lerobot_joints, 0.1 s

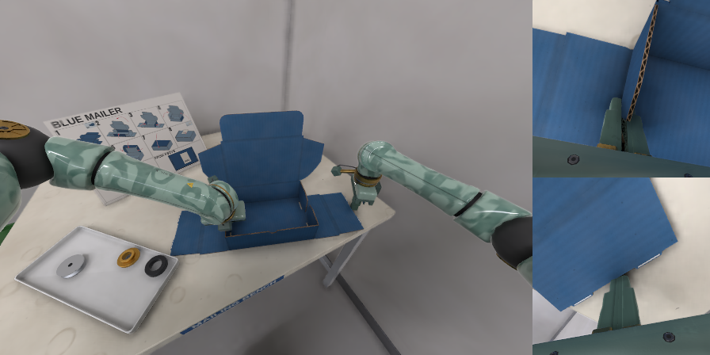R joints 73 42 -66 81 104 -115 -5, 561 -304 17, 0 -7 -100, 98 -22 1, 0. L joints 108 25 -123 112 78 -76 130, 506 118 18, 42 6 -91, 15 -99 0, 3. Torso joints 274. Base. Head 0 42. Camera 174 -1 496, 74 0 -67, 0 -100 0
{"right_j1.pos": 72.6, "right_j2.pos": 42.0, "right_j3.pos": -65.9, "right_j4.pos": 81.3, "right_j5.pos": 104.4, "right_j6.pos": -115.0, "right_j7.pos": -4.6, "right_grip.pos": 0, "left_j1.pos": 107.6, "left_j2.pos": 24.6, "left_j3.pos": -123.5, "left_j4.pos": 111.9, "left_j5.pos": 78.5, "left_j6.pos": -76.3, "left_j7.pos": 130.0, "left_grip.pos": 2, "t1.pos": 274.0, "forward.pos": 0.0, "left.pos": 0.0, "turn_left.pos": 0.0, "pan.pos": -0.1, "tilt.pos": 42.0}

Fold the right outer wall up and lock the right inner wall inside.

{"right_j1.pos": 73.6, "right_j2.pos": 42.7, "right_j3.pos": -65.1, "right_j4.pos": 82.6, "right_j5.pos": 107.9, "right_j6.pos": -115.9, "right_j7.pos": -5.0, "right_grip.pos": 0, "left_j1.pos": 106.0, "left_j2.pos": 23.5, "left_j3.pos": -124.8, "left_j4.pos": 111.4, "left_j5.pos": 75.0, "left_j6.pos": -77.5, "left_j7.pos": 133.5, "left_grip.pos": 0, "t1.pos": 273.0, "forward.pos": 0.0, "left.pos": 0.1, "turn_left.pos": 0.0, "pan.pos": -0.1, "tilt.pos": 42.0}
